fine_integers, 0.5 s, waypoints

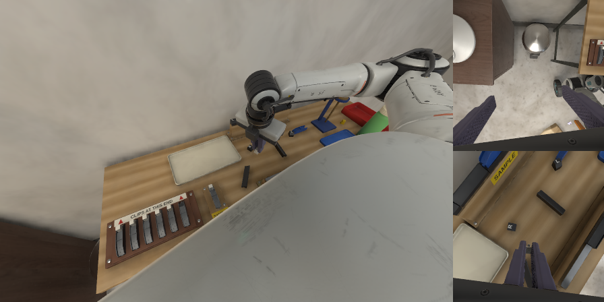R 348 -331 894, 9 -26 -96, -96 -27 -2, 11. L 323 493 1125, 0 0 -100, 0 -100 0, 128. Base. Head -35 52. Camera 132 -43 1312, 50 -35 -79, -57 -82 0
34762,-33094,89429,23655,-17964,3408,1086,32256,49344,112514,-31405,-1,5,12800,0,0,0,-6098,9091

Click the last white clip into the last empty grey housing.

34928,-18279,89320,28028,-11366,3762,0,32252,49339,112512,-31417,-1,2,12800,-5,-3,-1,-6096,9091
